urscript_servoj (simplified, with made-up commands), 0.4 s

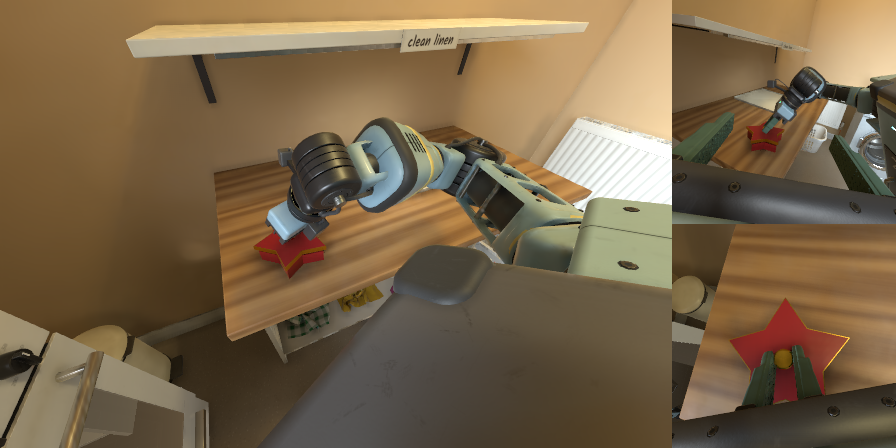R joints 103 55 -64 136 -119 96 72, 475 -220 65, 51 2 -86, 2 -100 -1, 20. L joints 119 65 -80 126 -18 29 -71, 425 81 245, 4 -100 -7, -100 -4 -7, 110. Torso joints 348. Camera 191 -59 392, 50 -51 -70, -72 -70 0
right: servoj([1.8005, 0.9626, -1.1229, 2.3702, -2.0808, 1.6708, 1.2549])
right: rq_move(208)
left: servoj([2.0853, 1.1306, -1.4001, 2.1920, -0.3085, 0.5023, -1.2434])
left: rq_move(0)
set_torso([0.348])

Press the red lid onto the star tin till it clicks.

right: servoj([1.7679, 0.9670, -1.1407, 2.3730, -2.1235, 1.6486, 1.2572])
right: rq_move(255)
